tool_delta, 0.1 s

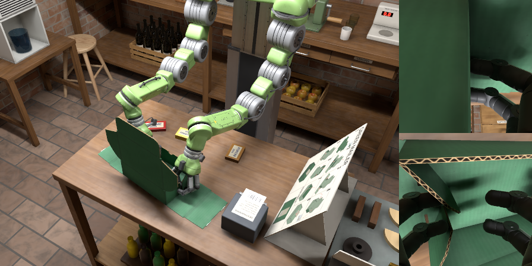R -206 1022 980, 20 93 -30, 76 -34 -55, 41, tips 19 -29 131, 18 28 131, -18 28 130, -18 -28 131. L -78 1058 852, -29 89 -35, 76 0 -65, 0, tips 18 10 130, 18 -5 129, -18 -8 129, -18 7 129. Base. Camera 1071, 0 67 74, 100 1 0

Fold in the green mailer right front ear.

R513520508502507499499t500501500i500500500m500500500r500500500 L508500513500502500500t500492496i500512493m500515492r500486492 B500500500
